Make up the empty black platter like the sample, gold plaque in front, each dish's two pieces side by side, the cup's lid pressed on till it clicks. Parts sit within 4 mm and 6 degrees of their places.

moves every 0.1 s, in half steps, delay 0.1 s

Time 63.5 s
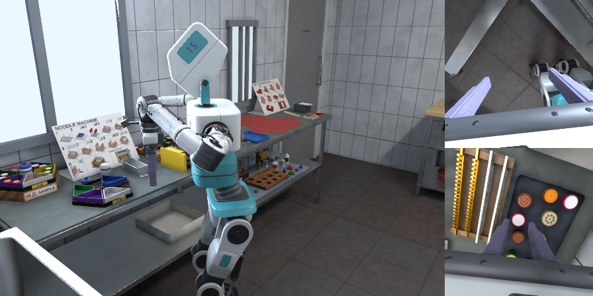C518 R399677800500600500416500554042e473605785 L439631560500600500485500599128e489592512

R501536496
R501538496
R500528498
R500514500
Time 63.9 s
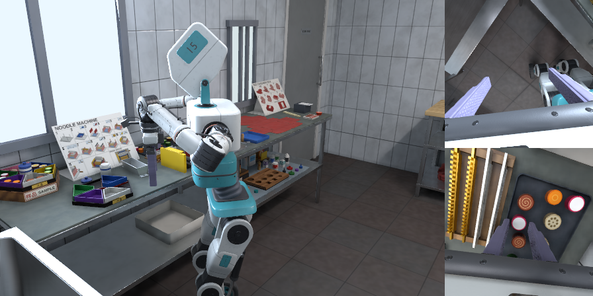C518 R400684800500600500416500554042e472605785 L439631560500600500485500599128e489592512

hold
hold
R500500500502500500497
R500500500502500500496
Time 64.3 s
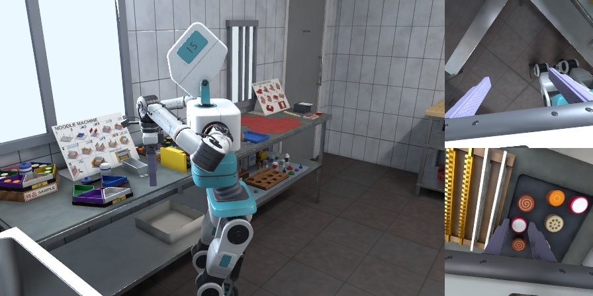C518 R399685800500600500416500554042e472605785 L439631560500600500485500599128e489592512

hold
R500500500498500500497
hold
R500500500500500500497
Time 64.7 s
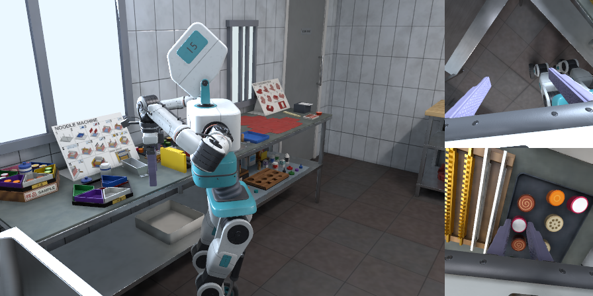C518 R399685800500600500416500554035e472605785 L439631560500600500485500599128e489592512

hold
hold
R500496500
R500478500
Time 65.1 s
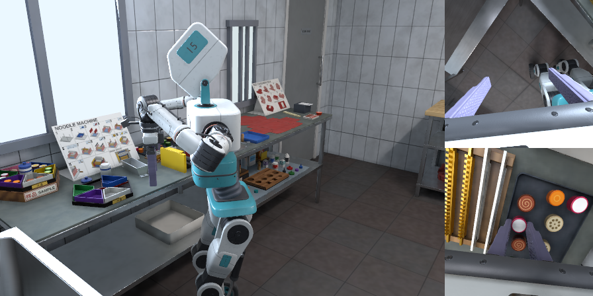C518 R400685800500600500416500554033e472605785 L439631560500600500485500599128e489592512

R500458500500500500496
R500448498500500500509
R500452498
R500472500
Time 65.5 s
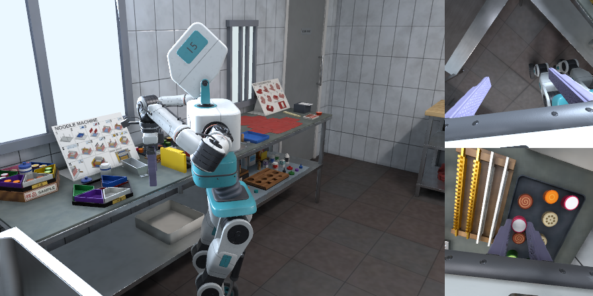C518 R400675799500600500416500554033e473605785 L439631560500600500485500599128e489592512

R500490502
hold
hold
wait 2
R497482493
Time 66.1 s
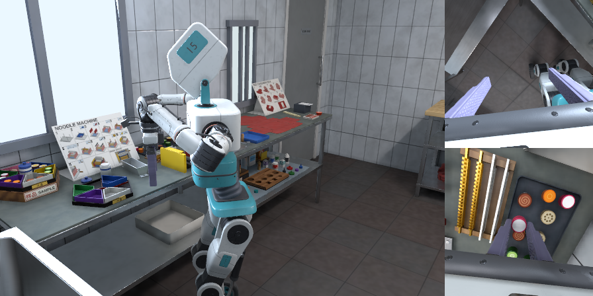C518 R400674800500600500416500554033e473605785 L439631560500600500485500599128e489592512

R493460481
R481452452502500502500
R467456426503498505500
R460468411503498505500
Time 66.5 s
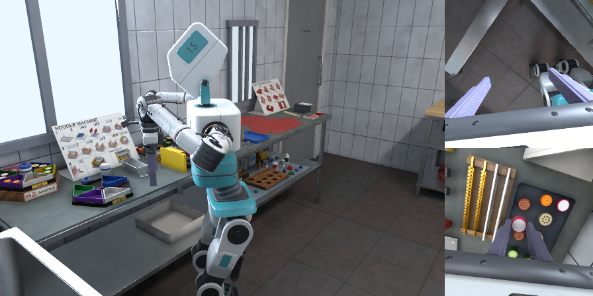C518 R397666792498600501416498554033e472604785 L439631560500600500485500599128e489592512

R459482404503498505500
R459494402501498504500
R459498402501498506500
R459500402501498506500
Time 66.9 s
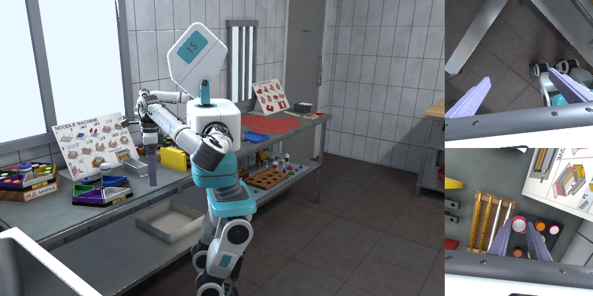C518 R388662771495600504415493553033e463605783 L439631560500600500485500599128e489592512

R459500402503498507500e446494485 Le502500500
R457500402503498505500
R457498402503498507500
R459502400501498506500
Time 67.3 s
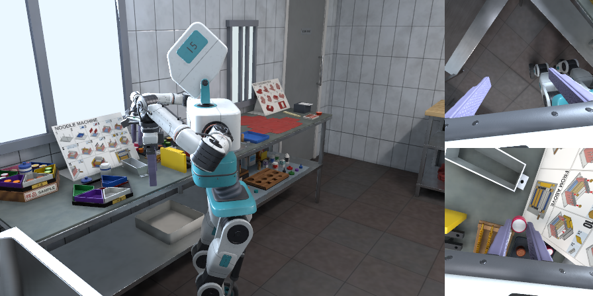C518 R379662750491599507415488551033e449604779 L439631560500600500485500599128e489592512

R459500402501498506500
R459498402503498507500
R457498402503498507500
R457500402503498507500
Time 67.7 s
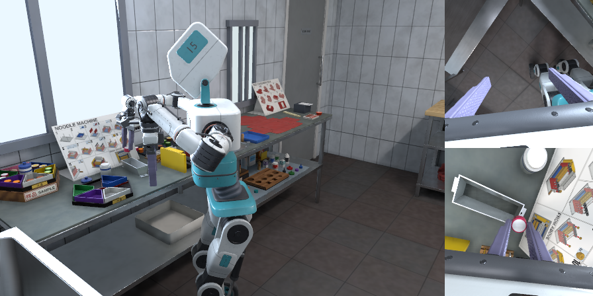C518 R370662728486599509415483550033e433604770 L439631560500600500485500599128e489592512

R459500402501498506500
R459500402501498506500
R457498402503498507500e436492429
R457498402503498507500e440486422
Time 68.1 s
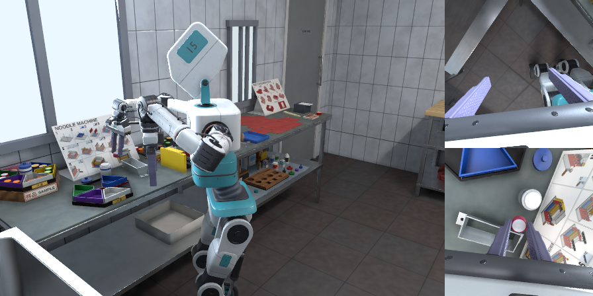C518 R361662706482598511415479549033e418603755 L439631560500600500485500599128e489592512

R459498402503498507500e446490419
R459500402503498507500
R457498402503496507500
R457500402503496507500
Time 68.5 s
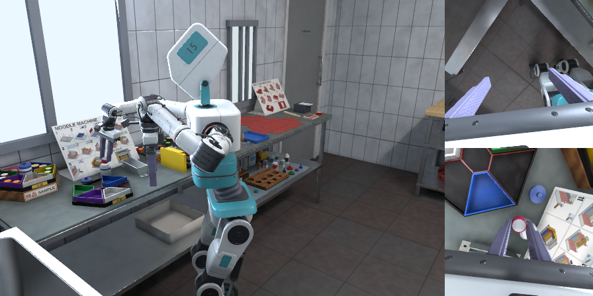C518 R352662684478597513415474547033e407601735 L439631560500600500485500599128e489593512

R459500402501498508500
R459502402501498508500
R459508404503498507500
R460522407503498507500
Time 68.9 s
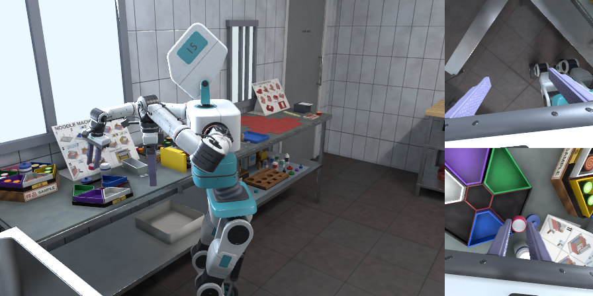C518 R343662663473595515416470545033e402601712 L439631560500600500485500599128e489593512

R463534415503498507500
R473540441501498506500
R485540469
R493526491
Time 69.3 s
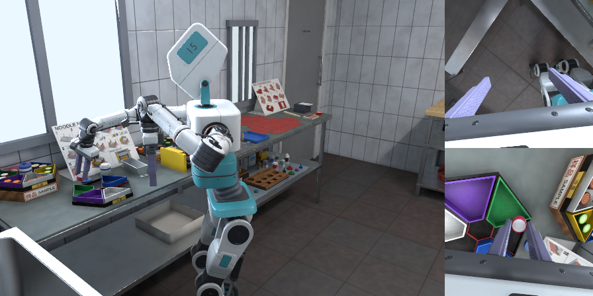C518 R337669647470594516417466543033e403606695 L439631559500600500485500599128e489593512

hold
hold
hold
R500520502
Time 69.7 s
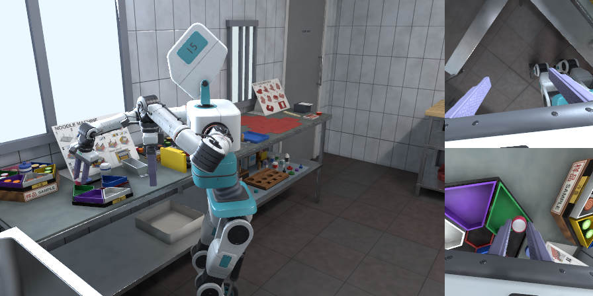C518 R336671646469594516417466543033e403606695 L439631560500600500485500599128e489593512

R499540504
R500548502
R500542502
R502526500
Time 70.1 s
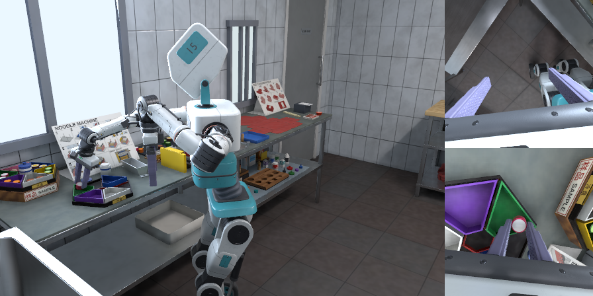C518 R336680647470594516417466543033e403611695 L438631560500600500485500599128e489593512

R500510500500498500510
R500504500500500500505
R500502500500500500500
hold
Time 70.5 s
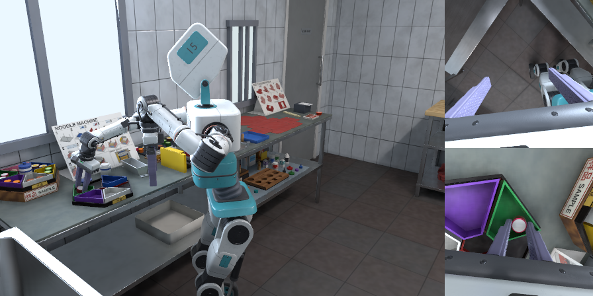C518 R336682647469594516417466543042e403611695 L439631560500600500485500599128e489593512

hold
hold
hold
hold
R500478500
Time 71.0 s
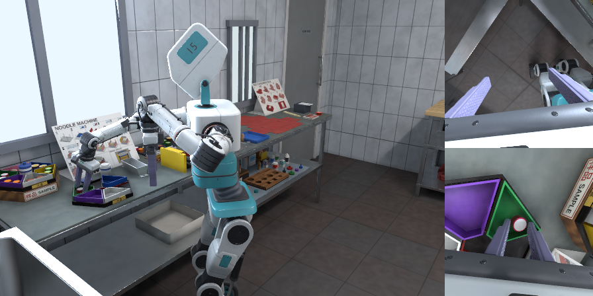C518 R336682647469594516416466543038e403611695 L439631560500600500485500599128e489593512

R501456504
R512444528498502498500
R522442554499506496506
R530454578497510495500
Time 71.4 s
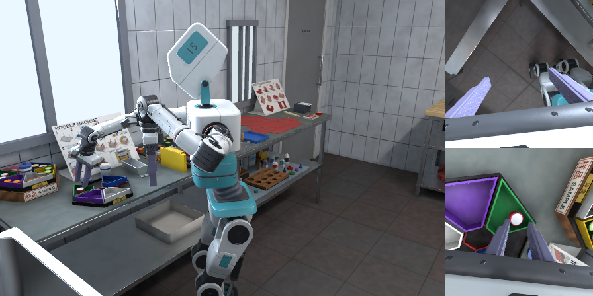C518 R338673651470594516417466544038e402606703 L439631559500600500485500599128e489593512

R536474591497510493500
R539486597497510493500
R539490599497510493500
R541494600497510493500
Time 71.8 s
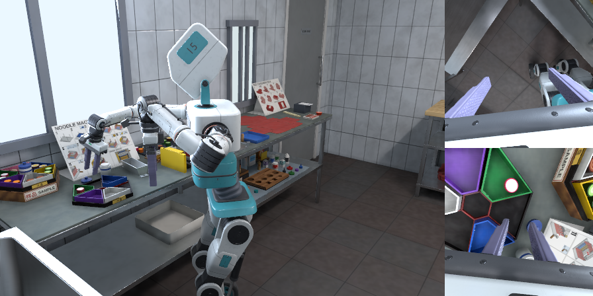C518 R345667671475596515419470551044e404603726 L439631560500600500485500599128e489593512

R541496600497512491500
R539496597495512491500
R539496597495510493500
R541496600497510493500
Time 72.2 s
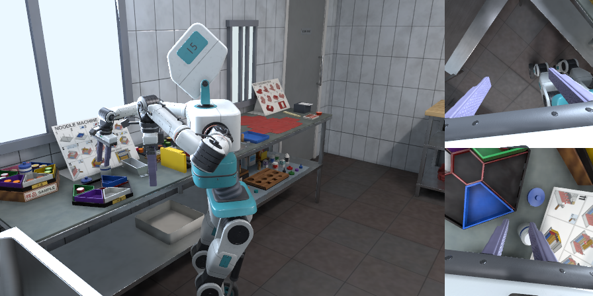C518 R353665692480597514422476558044e412604746 L439631560500600500485500599128e489593512

R539494599497510493500
R537494597497510493500
R539494595495512493500
R539494597495512493500
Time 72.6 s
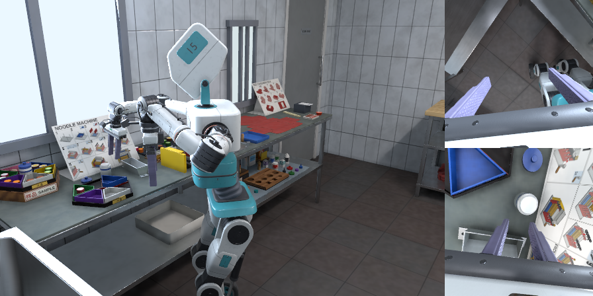C518 R362664714485598512426481564044e425604763 L439631560500600500485500599128e489593512

R539496597497510493500
R537496597497510493500
R539494597495510493500e566492543
R539494597495510495500
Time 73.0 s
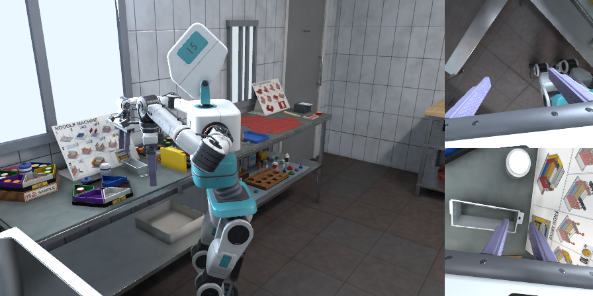C518 R370663736491599509431487571044e439604774 L439631560500600500485500599128e489592512

R537494597497510495500
R537494597497510495500
R537494597495512495500
R539496597495512495500
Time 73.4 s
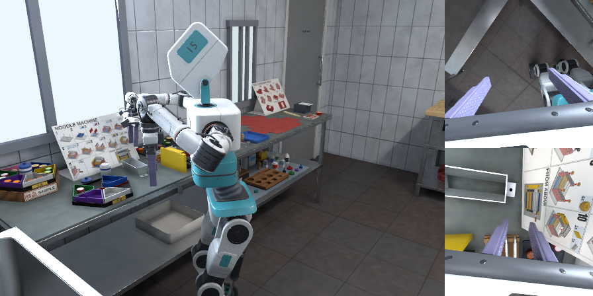C518 R378662757494600506436492576044e453604781 L438631560500600500485500599128e489592512

R539498597497510495500
R538508595497510495500
R536522591495510495500
R530546580496508497500
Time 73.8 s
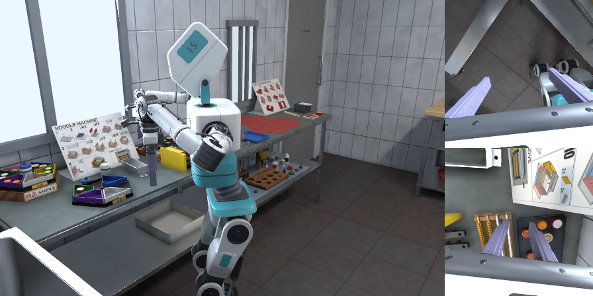C518 R387663778498600502442497582044e463605783 L439631560500600500485500599128e489592512

R524566565498506498500
R514564539
R506550515500502500500
R502526502
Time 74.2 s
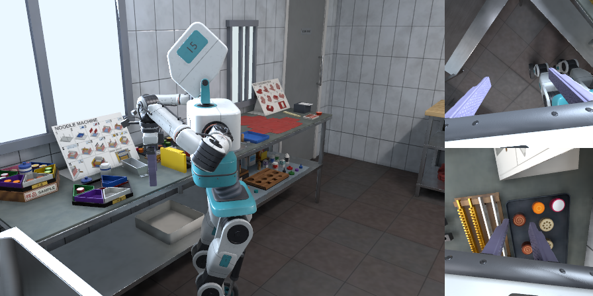C518 R391675790500600500445500584044e466605784 L439631560500600500485500599128e489592512

R502508500
R500500500
hold
R500502500
R500518500
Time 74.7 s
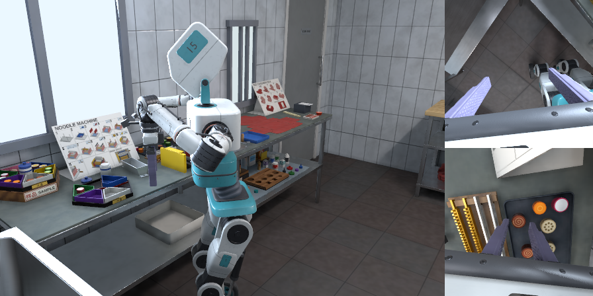C518 R391677790500600500446500584044e466605784 L439631560500600500485500599128e489592512

R500534500
R500534500
R500526500
R500514500
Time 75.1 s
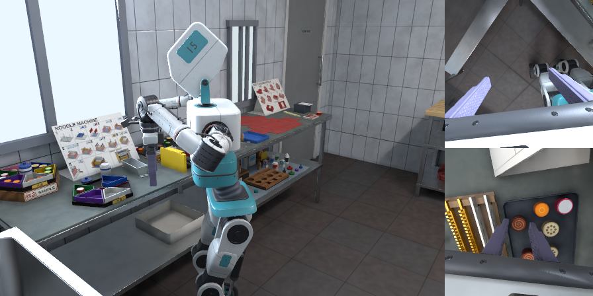C518 R391684790500600500446500584044e466606784 L438631560500600500485500599128e489592512

hold
hold
R500500500500500498497
R500500500500500498496
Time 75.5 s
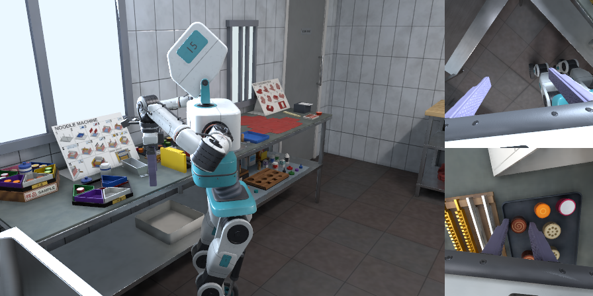C518 R391685790500600500446500584044e465606784 L439631560500600500485500599128e489592512

R500500498500500500500
hold
R500500500500500500497
hold
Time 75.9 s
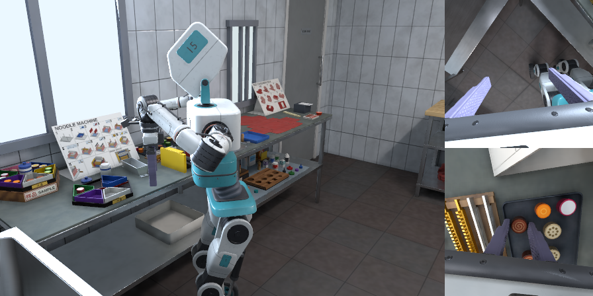C518 R391685790500600500446500584037e465606784 L439631560500600500485500599128e489592512

R500500500500500500497
hold
R500496500
R500478500
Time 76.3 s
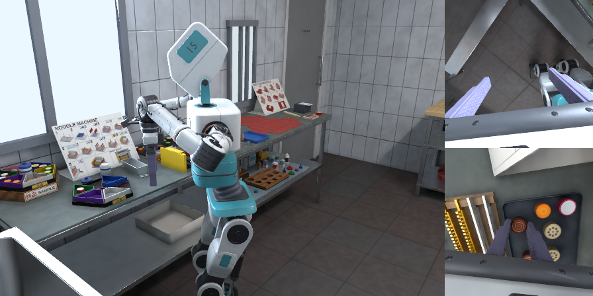C518 R391685790500600500446500584035e465606784 L439631560500600500485500599128e489592512

R500458500
R500448500
R500452500
R500472500
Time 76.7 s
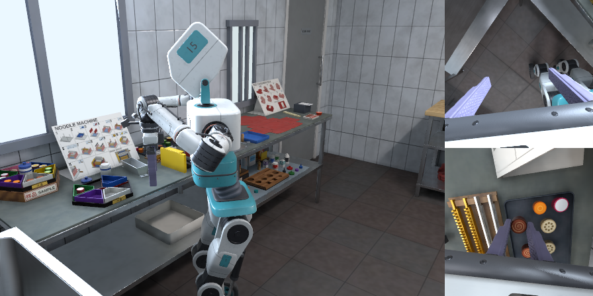C518 R391675790500600500446500584035e466605784 L439631560500600500485500599128e489592512

hold
R500500500
R500500500
R500496498
R499480494
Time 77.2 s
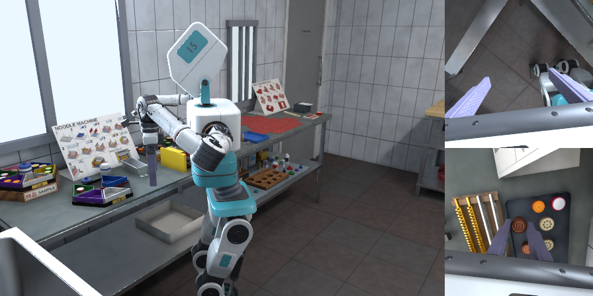C518 R391673790500600500446500584035e466605784 L439631560500600500485500599128e489592512

R497462483498498500500
R495454453496494497500
R494456420496490497500
R491468403496488497500
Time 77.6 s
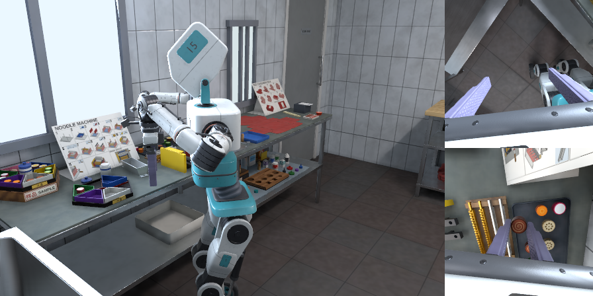C518 R391664780501600498442502581035e464605784 L439631560500600500485500599128e489592512

R490482397495490495500
R490492395493490495500
R493498394493488495500
R493500394493488495500e457494487 Le500502500
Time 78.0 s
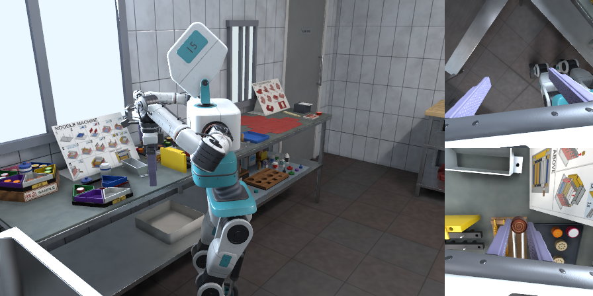C518 R389662757505600495435507576035e457605782 L439631560500600500485500599128e489592512

R491500393493488495500
R490498395495488495500
R494500396495488495500
R492498395493488495500
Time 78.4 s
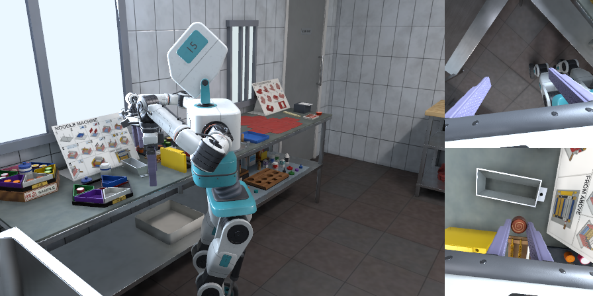C518 R387662734509599492429512569035e445604777 L439631560500600500485500599128e489592512

R491498393493488495500
R491500393495488495500
R492500395495488495500e438496456
R492500395495488495500e437492449
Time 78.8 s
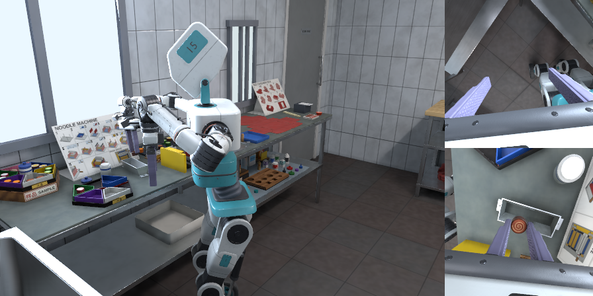C518 R386662711514598489424518562035e431604768 L438631560500600500485500599128e489592512

R490498395495488495500
R492498395495488495500
R492500395495488495500
R492500395495488495500
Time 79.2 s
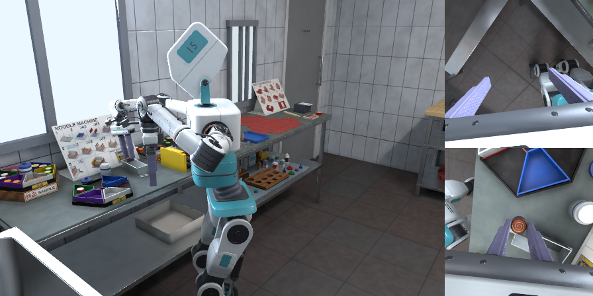C518 R384661687520597488419523554035e418604754 L439631560500600500485500599128e489592512

R492498395495488495500
R492498395495488495500
R492500395495488495500
R492504395495490495500
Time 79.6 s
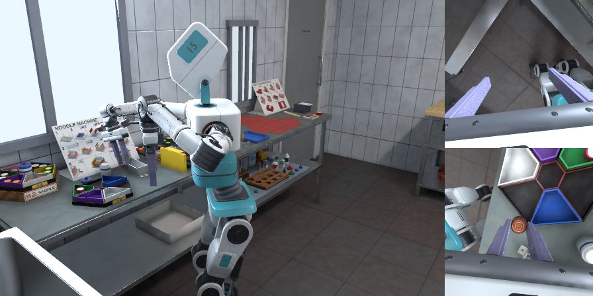C518 R383661664525596487416528545035e407604736 L439631560500600500485500599128e489592512

R492510395497490495500
R492522399497488495500
R492534410497490495500
R495540441496494497500
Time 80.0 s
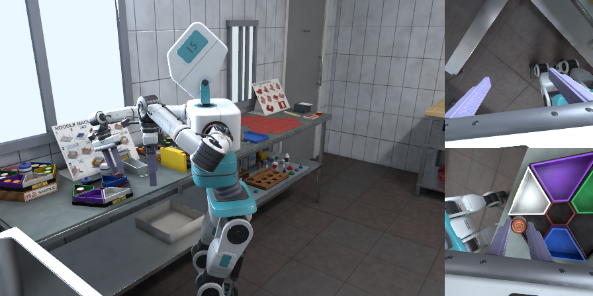C518 R382666643531594487414533538035e402607714 L439631560500600500485500599128e489592512

R497540471498496500500
R497526491
hold
hold
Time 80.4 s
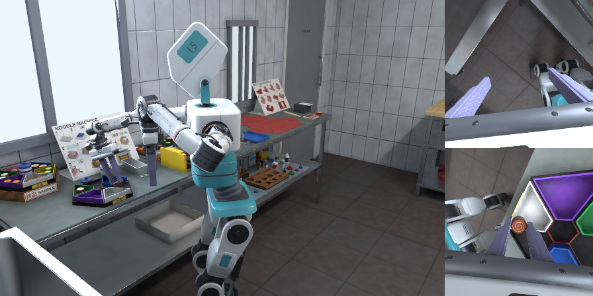C518 R381671639532594487413534536035e402610709 L438631560500600500485500599128e489592512

hold
hold
R498518500
R498538498
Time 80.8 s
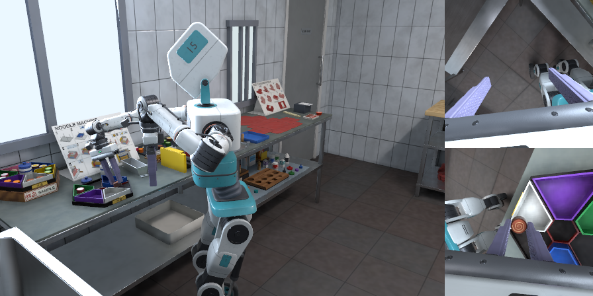C518 R381673639531594487413534536035e402610710 L439631560500600500485500599128e489592512

R500546498
R500542500
R500528500
R500512500500502500505
